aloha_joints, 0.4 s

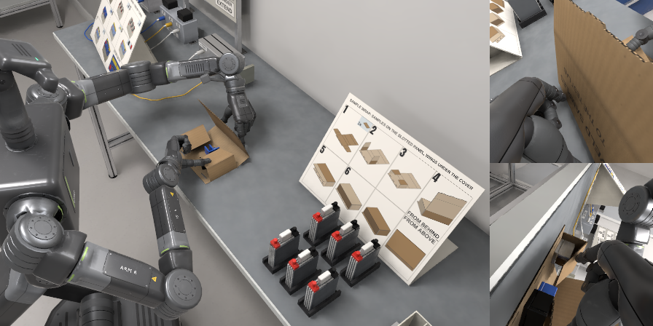R joints 57 17 -78 117 16 -42 -34, 407 168 46, 84 40 -36, -43 90 0, 69, tips 12 -8 122, 15 108 123, 6 44 74, -10 40 66, -22 39 59. L joints 71 40 -53 69 99 -89 -41, 531 227 32, -25 -4 -97, -34 94 5, 72, tips 15 12 123, 12 -106 123, 6 -43 74, -10 -40 66, -21 -40 59. Torso joints 272. Base. Camera 324 -851 1055, 15 67 -72, 97 -23 0
[1.233, 0.701, -0.920, 1.201, 1.736, -1.549, -0.717, 0.75, 0.015, 0.012, 0.123, 0.012, -0.106, 0.123, 0.006, -0.043, 0.074, -0.010, -0.040, 0.066, -0.021, -0.040, 0.059, 0.991, 0.292, -1.364, 2.039, 0.275, -0.727, -0.598, 0.72, 0.012, -0.008, 0.122, 0.015, 0.108, 0.123, 0.006, 0.044, 0.074, -0.010, 0.040, 0.066, -0.022, 0.039, 0.059, 0.272, 0.000, 0.000, 0.000]

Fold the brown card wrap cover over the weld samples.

[1.234, 0.708, -0.915, 1.228, 1.744, -1.558, -0.699, 0.77, 0.015, 0.012, 0.123, 0.021, -0.114, 0.120, 0.006, -0.043, 0.074, -0.010, -0.040, 0.066, -0.021, -0.040, 0.059, 0.994, 0.290, -1.377, 2.024, 0.284, -0.734, -0.604, 0.73, 0.022, -0.009, 0.123, 0.024, 0.111, 0.121, 0.006, 0.044, 0.074, -0.010, 0.040, 0.066, -0.021, 0.039, 0.059, 0.271, 0.000, 0.000, 0.000]
